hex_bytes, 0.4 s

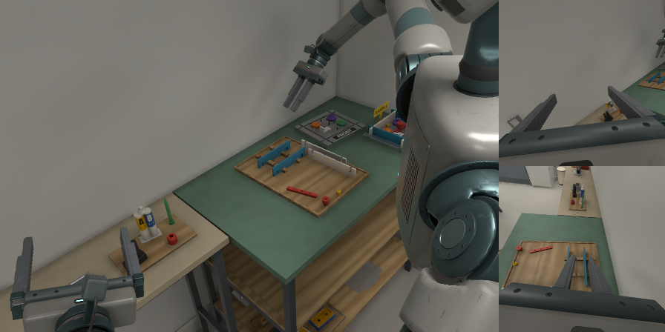R 92 672 1283, -58 71 -41, -58 0 82, 31. L -314 433 423, -40 7 91, 88 30 36, 128. Base. Camera 901, -5 59 81, 100 9 0

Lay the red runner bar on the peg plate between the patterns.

8167F07FF7FE7F77FEC107F87F67E68008027F70009399B1803
